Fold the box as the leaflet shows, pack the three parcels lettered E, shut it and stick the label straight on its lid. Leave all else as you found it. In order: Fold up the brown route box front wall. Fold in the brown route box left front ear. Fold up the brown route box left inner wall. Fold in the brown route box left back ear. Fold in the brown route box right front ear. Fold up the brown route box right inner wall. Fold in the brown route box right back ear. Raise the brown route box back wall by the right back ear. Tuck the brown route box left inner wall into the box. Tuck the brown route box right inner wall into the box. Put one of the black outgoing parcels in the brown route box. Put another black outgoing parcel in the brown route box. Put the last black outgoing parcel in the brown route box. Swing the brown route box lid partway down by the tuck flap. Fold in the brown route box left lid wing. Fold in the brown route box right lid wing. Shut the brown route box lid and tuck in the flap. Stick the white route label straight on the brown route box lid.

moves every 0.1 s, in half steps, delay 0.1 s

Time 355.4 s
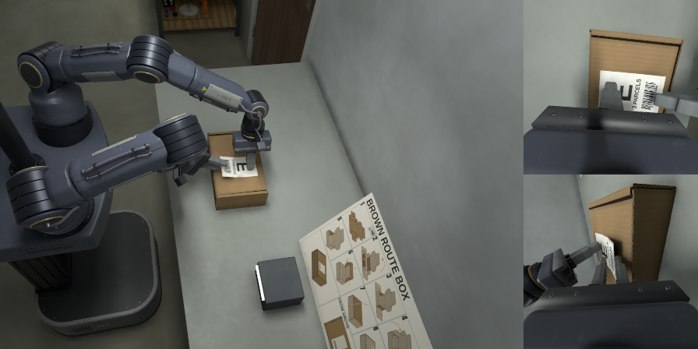C556 R505767432585550517451586491014e481674385 L525770434505596474402500480000e457671439

R472492495
R458486493
R449478490 L498508501
R436474485 L498496501
R428470474498500499536 L492484500
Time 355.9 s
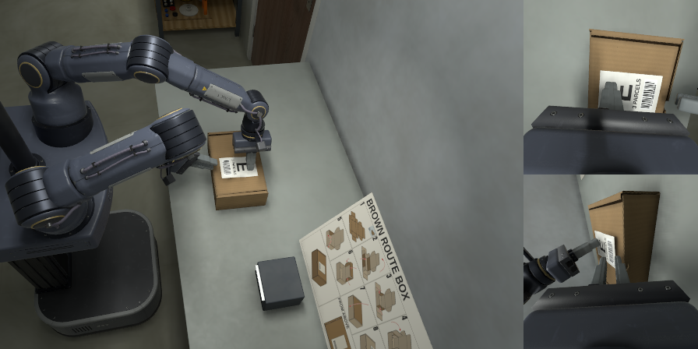C556 R495764430585550517451586491014e480673387 L525770434505596474402500480000e457672439

R435466455 L460482493
R451466443501500498500 L433490486
R474480460 L447512488
R492494485 L478526496
L498522501
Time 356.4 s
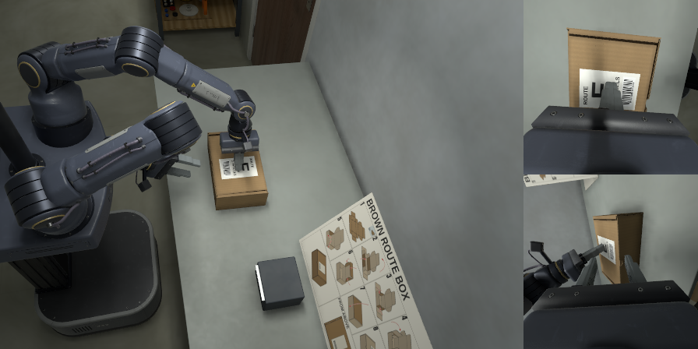C556 R483757420585550517451587490050e477668387 L515770432505596474402500480000e452664436

hold
R498500499
L499508502
L501496502
L496482501
L465480492
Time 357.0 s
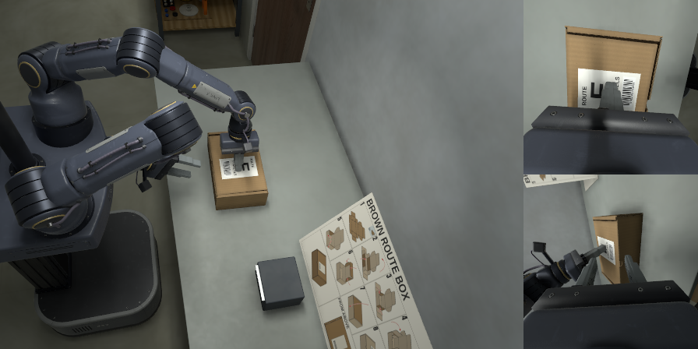C556 R483757420585550517451587490050e477668387 L516770432505596474402499480000e452665436

L435490487e470456496
L447514490
L478526496
L498522501
hold
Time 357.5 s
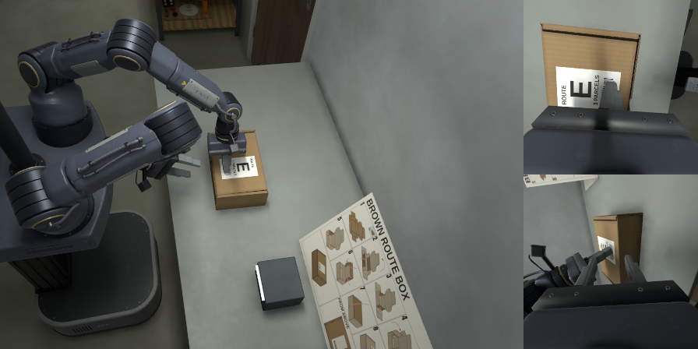C556 R483757420585550517451587490050e477668387 L506771430505596474402500480000e448659435

hold
L500506500
L500488500
L499464504500500500540
L491432512500500500540
L479418525501500498540
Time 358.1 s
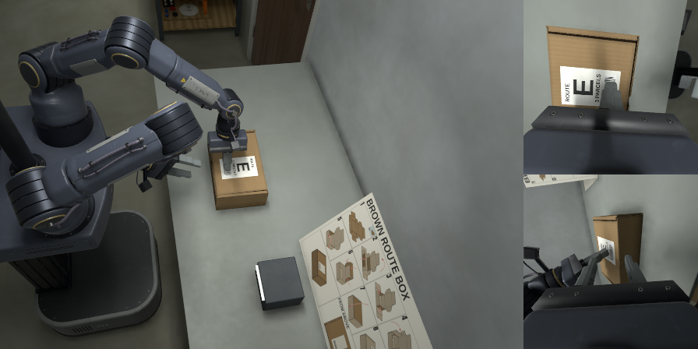C556 R484757420585550517451587490050e477668387 L507766431505596474402499480000e447658435

L462424541500500500540
L447440558500502500540
L440454569500500500540
L440464567500500500534
L462480541
